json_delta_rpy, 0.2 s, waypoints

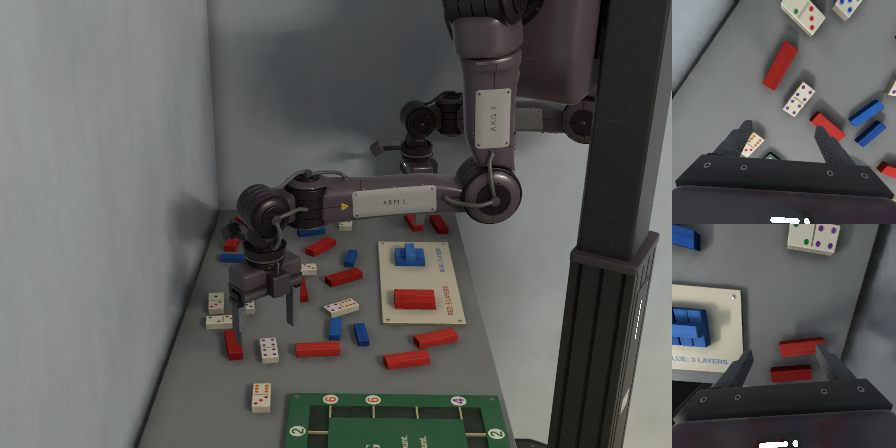R 362 -172 51, 0 1 -100, 64 -76 -1, 90. L 322 439 76, 0 0 -100, -34 -94 0, 90. Base. Camera -407 1426 813, 47 -78 -41, -85 -52 0

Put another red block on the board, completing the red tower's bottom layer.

{"right": {"position": {"x": 11.4, "y": -26.3, "z": -5.7}, "rotation": {"roll": 0.0, "pitch": 0.1, "yaw": 1.5}}, "left": {"position": {"x": 0.2, "y": -0.4, "z": 0.1}}, "base": {"forward": -0.2, "left": 0.1, "turn_left": 0.0}}
